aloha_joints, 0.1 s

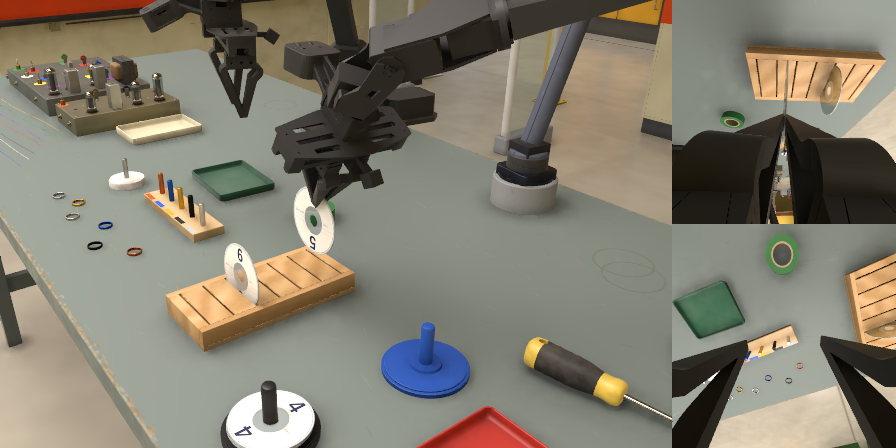R joints 44 32 50 -1 98 54, 428 -119 190, 2 0 -100, 17 99 0, 66. L joints 37 14 93 25 51 -56, 420 119 142, 13 -50 -86, 98 18 4, 0. Camera 708 737 444, -40 -80 -44, -89 45 0
[0.640, 0.244, 1.624, 0.433, 0.886, -0.971, 0.01, 0.766, 0.559, 0.869, -0.011, 1.702, 0.934, 1.00]

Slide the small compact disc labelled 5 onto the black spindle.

[0.581, 0.162, 1.721, 0.375, 0.769, -1.040, 0.00, 0.766, 0.559, 0.869, -0.011, 1.702, 0.934, 1.00]
